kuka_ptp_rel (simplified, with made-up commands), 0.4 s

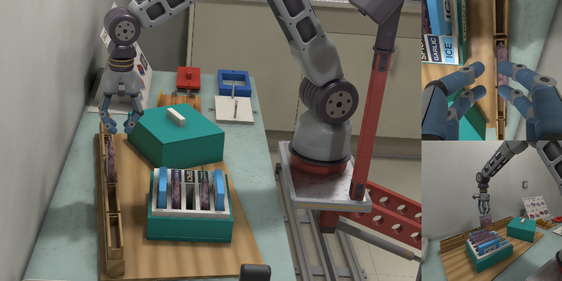R joints -18 26 95 0 59 9, 822 173 219, -1 1 -100, 99 14 0, 16, tips 19 -16 146, 18 16 147, -18 16 147, -18 -16 147. Torso joints 406. Base. Camera 667 1751 946, -4 -90 -43, -100 1 7

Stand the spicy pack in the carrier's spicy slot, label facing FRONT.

PTP_REL {A1 2.42, A2 4.35, A3 -1.93, A4 -0.24, A5 -2.47, A6 -2.68}
GRIP(15.8)
